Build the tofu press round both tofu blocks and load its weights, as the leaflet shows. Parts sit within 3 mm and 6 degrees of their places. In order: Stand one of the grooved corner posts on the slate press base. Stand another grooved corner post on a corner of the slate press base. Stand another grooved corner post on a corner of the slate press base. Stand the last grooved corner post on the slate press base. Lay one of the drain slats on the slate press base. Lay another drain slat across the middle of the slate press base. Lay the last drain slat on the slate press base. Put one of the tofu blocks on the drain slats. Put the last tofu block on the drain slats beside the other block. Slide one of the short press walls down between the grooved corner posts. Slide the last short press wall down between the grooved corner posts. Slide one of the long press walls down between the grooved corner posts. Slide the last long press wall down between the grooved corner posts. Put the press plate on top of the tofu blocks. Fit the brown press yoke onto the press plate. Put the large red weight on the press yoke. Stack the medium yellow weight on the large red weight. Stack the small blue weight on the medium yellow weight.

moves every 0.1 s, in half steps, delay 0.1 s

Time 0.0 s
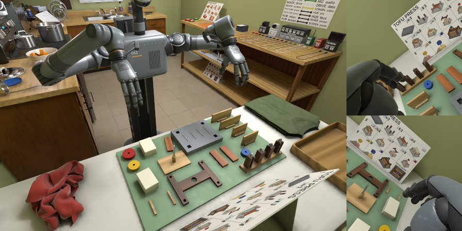C537 R463588403500600501550500413096t517487622i529606624m506607625r482607621e370577428 L566587441499600500451499587096t517513622i529394623m506393625r482393621e578574544

hold
B500500494
B500500479
R498500500 B500500460
L494500497 B500500448
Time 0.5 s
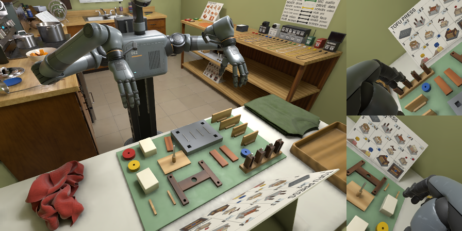C537 R459587403500600500547500411096t517487622i529606623m506607625r482607621e367577429 L563587437499600500454499589096t517513622i529394623m506393625r482393621e578574541

L492498495 B500500448
R496500500 B500500459
L504500502 B500500478
R506498503
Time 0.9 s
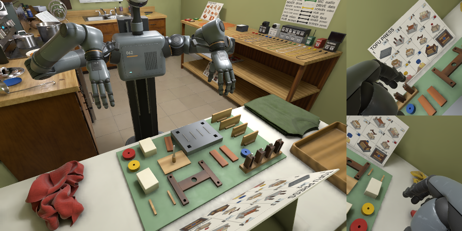C537 R438588402501600501533500406096t517487622i529606623m506607625r482607621e351577444 L546587421500600501468499595096t517513622i529394623m506393625r482393621e577574519

R508498503 L508500505
hold
hold
hold
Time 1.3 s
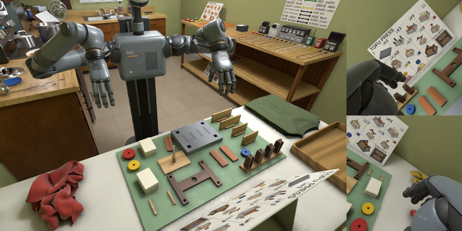C537 R440587402500600500534500406096t517487622i529606623m506607625r482607621e352577443 L548587422499600501467499595096t517513622i529394623m506393625r482393621e578574520

hold
hold
hold
hold
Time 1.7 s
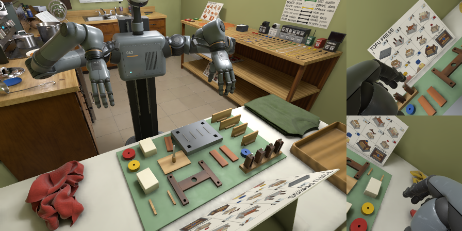C537 R440587402500600500534500406096t517487622i529606623m506607625r482607621e352577443 L548587422499600501467499594096t517513622i529394623m506393625r482393621e578574520

Lr501511502
Lr504542495
Lr505563468
Lr504553450
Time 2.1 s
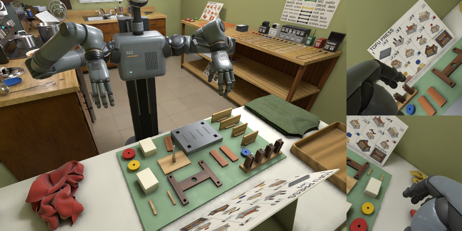C537 R439588402500600500534500406096t517487622i529606623m506607625r482607621e352577443 L547587422499600501467499595096t517513622i529394623m506393625r486436615e578574520

Lr501525456
hold
Lr500501493
Lr500499495
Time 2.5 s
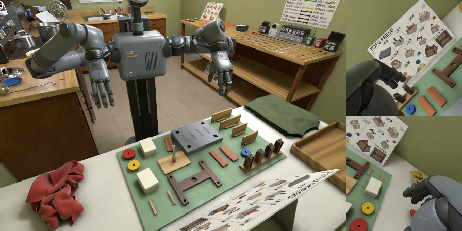C537 R439588402500600500534500406096t517487622i529606623m506607625r482607621e352577443 L547587422499600501467499595096t517513622i529394623m506393625r487461571e578574520

L507506493t500494502i499506501m500506500
L514516481500498500500t500489502i499511501m500512500r500499497
L527530464500496500500t500488502i499511501m500512500
L539544445500494500500t500488500i499512500m500512500
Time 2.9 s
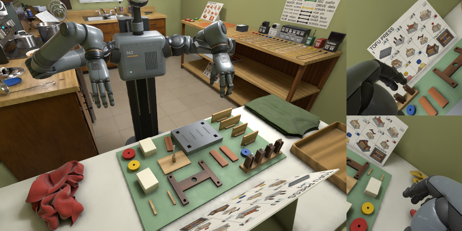C537 R439587402500600500534500406096t517487622i529606623m506607625r482607621e352577443 L549589419499600501466499594087t517505624i528403625m506401625r487460567e577575519

L548556436500492500500t500490500i499512500m500512500
L550560432498492500500t500491500i499511500m500512500
L550562430498494500500t500490500i500504500m500506500
L550562430498494498500t500497500i500505500m500505500
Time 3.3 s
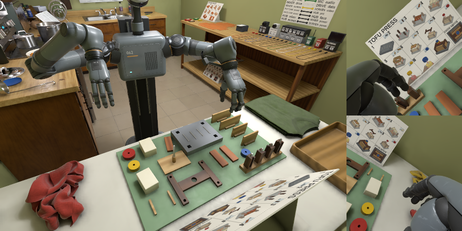C537 R439588402500600500534500406096t517487622i529606623m506607625r482607621e352577443 L561603403499600501461498592058t517491624i527417625m506417625r487460567e575583509

L550564430498492498500t500498500m500503500
L550566432498492500500t500498500m500503500
L550566434498492500500i500501500
L550568434498492498500t500497500
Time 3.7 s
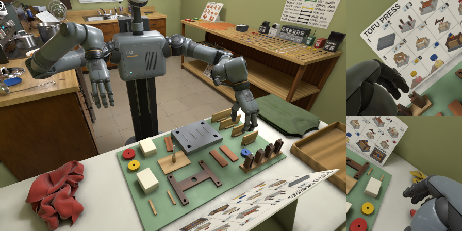C537 R439588402500600500534500406096t517487622i529606623m506607625r482607621e352577443 L572618388498600501456498590052t517488624i527420625m506420625r487460567e569588498

L546568438496494498500i500502500m500502500r500500499
L541570443496494498500i500500499m500501500r500500499
L532560459498494498500i500499500m500499500r500501500
L518546476i500499500m500499500r500500501e480506476
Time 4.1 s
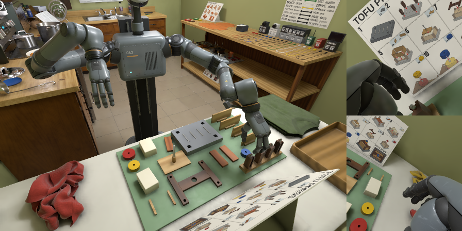C537 R439588402500600500534500406096t517487622i529606623m506607625r482607621e352577443 L581632376499600501452499588050t517487624i527420624m506421625r487460566e561592487

L507526489
hold
hold
L502500500
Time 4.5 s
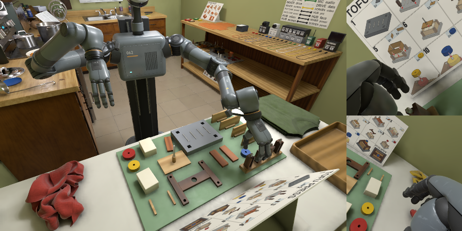C537 R439587402500600500534500406096t517487622i529606623m506607625r482607621e352577443 L582636374500600500451500587050t517487624i527420625m506420625r487460567e560592486

hold
L500500500m500501500
L498506502t500495500i500505500m500505500
L500520502
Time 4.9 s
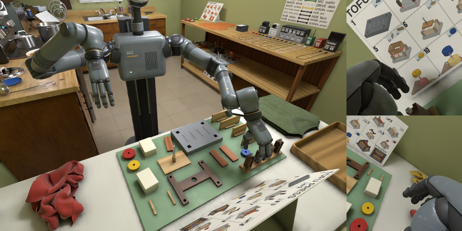C537 R439588402500600500534500406096t517487622i529606623m506607625r482607621e352577443 L582636374500600500451500587049t517486624i526421625m506421625r487460567e560593486

L500528500500500502500i500505500m500505500
L500532500t500495500i500505500m500505500
L500528500t500495500i500505500m500505500
L500522502i500505500m500505500
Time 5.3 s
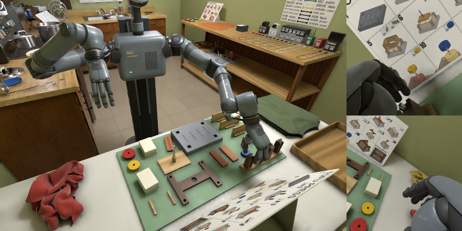C537 R439588402500600500534500406096t517487622i529606623m506607625r482607621e352577443 L582642374499600500451499587037t517481624i526427625m506427625r487460567e559595486

L500514502t500495500i500505500m500505500
L500508500t500495500i500505500m500505500
L500504500t500494499i500505500m500505500
Lt500494499i500505500m500505500
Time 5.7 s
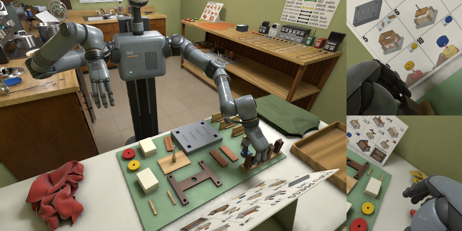C537 R439587402500600500534500406096t517487622i529606623m506607625r482607621e352577443 L582645374499600500451499587026t517475624i525433625m506433625r487460567e559596486

L500500500t500495500i500505500m500505500
Lt500496499i500503499m500503499r500500499
Lt501486496i500506498m500506497r500500497
Lt502476491i499510496m500510495
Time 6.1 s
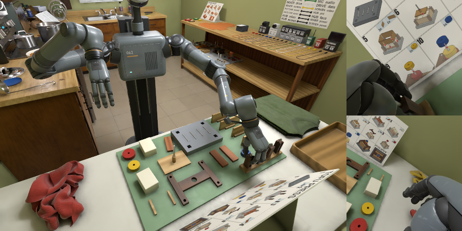C537 R439588402500600500534500406096t517487622i529606623m506607625r482607621e352577443 L582645374499600500451499587020t517472624i525436625m506436625r487460566e559596486

Lt502474491i499512496m500511495r500500497
Li499514496m500513495r500500497
Lr500500497
Lr500500497
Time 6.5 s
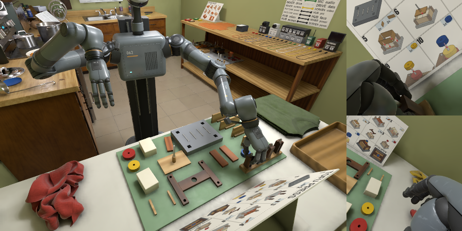C537 R439588402500600500534500406096t517487622i529606623m506607625r482607621e352577443 L582645374499600500451499587018t517471623i525436625m506436625r487460563e559596486

Lt503475491r500500497
hold
Lr500499497
L502498502
